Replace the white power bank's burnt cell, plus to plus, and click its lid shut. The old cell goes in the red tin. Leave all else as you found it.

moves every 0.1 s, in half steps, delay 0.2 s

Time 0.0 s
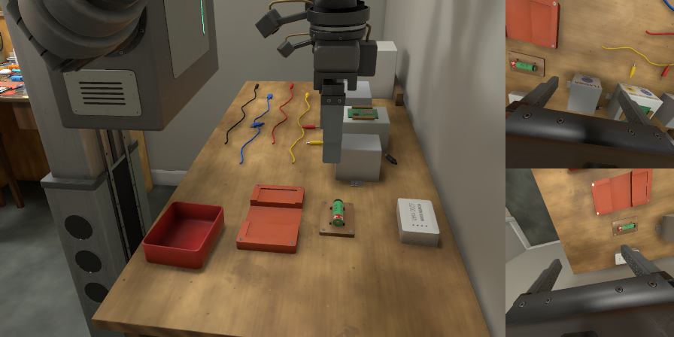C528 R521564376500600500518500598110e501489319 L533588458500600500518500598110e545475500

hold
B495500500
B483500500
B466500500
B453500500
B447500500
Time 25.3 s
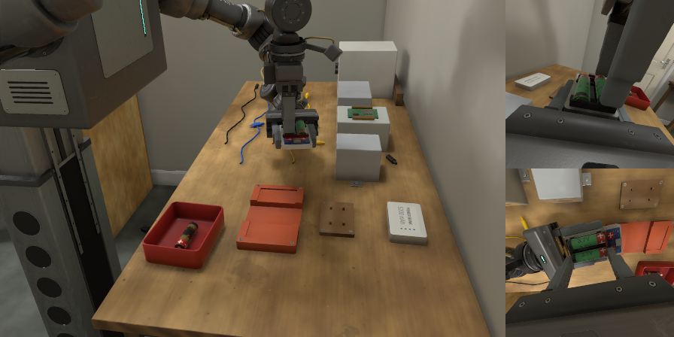C528 R512589449499600499500499400063e501494395 L516595440499500400400500501058e507564565

R498512498 L499490494500500500500
R499498496
R498484498
R500486500
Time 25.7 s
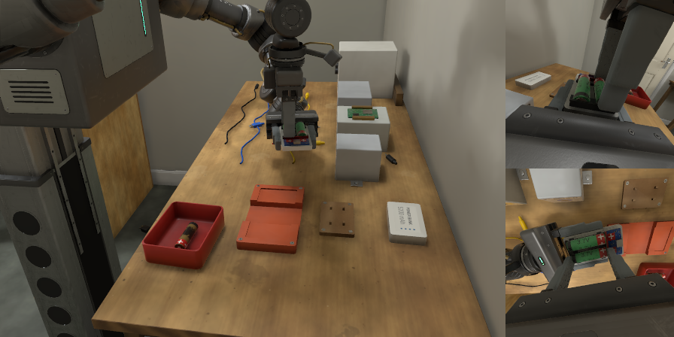C528 R512590449500600499500499400063e502494394 L515595440500500400400500500058e507564565

L500498500
R500498500
hold
hold
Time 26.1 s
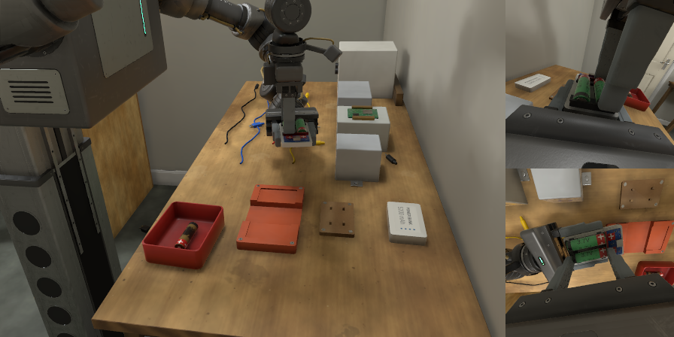C528 R512588448499600499500499400063e501493394 L516594440500500400400500500058e507564565

R498496500500500500513
hold
hold
hold
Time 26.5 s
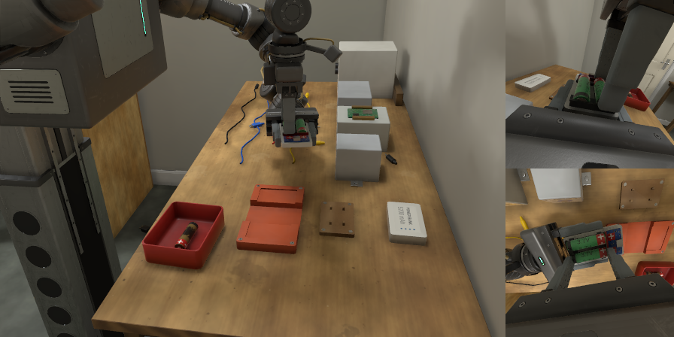C528 R512588449500600499500499400076e501493394 L516594440500500400400500500058e507564565

R502490498
R502470498500498500500
R516460486500492500500
R536464467500480500500e488466476
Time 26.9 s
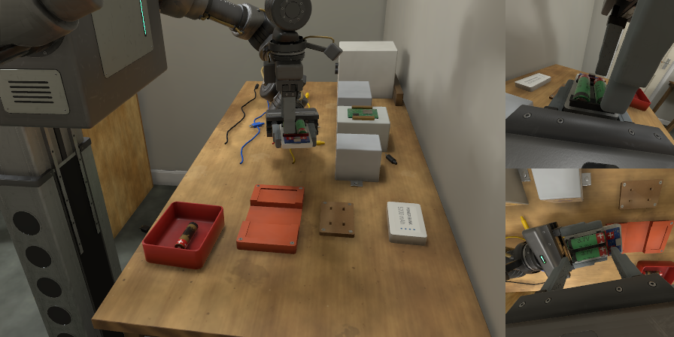C528 R513584448500600499501499400076e501491394 L516594440500500400400500500058e507564565

R562482443500462500500e490474464
R581500426500444500500
R590518419502432502500
R592528419502430500500
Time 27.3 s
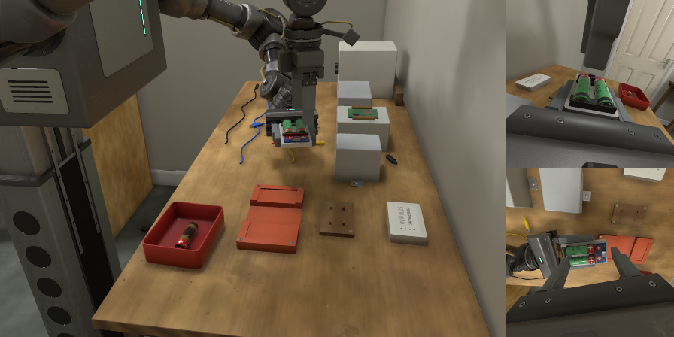C528 R523581439500600499524499403076e499487388 L515594440500500400400500500058e507564565

R590538419500428500500
R587544421500428498500
R587552425500426498500e516548490
R583560426500426498500e523574485
